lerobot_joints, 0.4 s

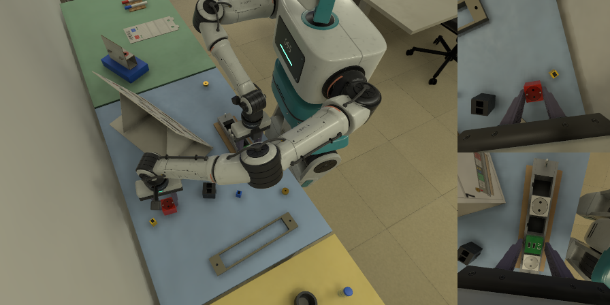R joints 98 -10 -112 102 -87 66 7, 274 99 63, 0 0 -100, -98 -22 0, 59. L joints 91 24 -117 56 106 -69 121, 598 234 46, 0 0 -100, 100 4 0, 44. Torso joints 386. Base. Camera 490 630 947, -14 -51 -85, -97 25 1
{"right_j1.pos": 97.6, "right_j2.pos": -10.5, "right_j3.pos": -111.8, "right_j4.pos": 101.8, "right_j5.pos": -87.0, "right_j6.pos": 65.6, "right_j7.pos": 7.5, "right_grip.pos": 46, "left_j1.pos": 91.1, "left_j2.pos": 24.3, "left_j3.pos": -116.7, "left_j4.pos": 56.3, "left_j5.pos": 105.8, "left_j6.pos": -68.8, "left_j7.pos": 121.1, "left_grip.pos": 34, "t1.pos": 386.1, "forward.pos": 0.0, "left.pos": 0.0, "turn_left.pos": 0.0}

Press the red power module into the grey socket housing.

{"right_j1.pos": 101.3, "right_j2.pos": -6.3, "right_j3.pos": -108.2, "right_j4.pos": 106.2, "right_j5.pos": -84.0, "right_j6.pos": 68.1, "right_j7.pos": 4.6, "right_grip.pos": 46, "left_j1.pos": 99.1, "left_j2.pos": 32.7, "left_j3.pos": -116.8, "left_j4.pos": 71.5, "left_j5.pos": 105.0, "left_j6.pos": -72.2, "left_j7.pos": 109.2, "left_grip.pos": 26, "t1.pos": 387.7, "forward.pos": 0.0, "left.pos": 0.0, "turn_left.pos": 0.0}
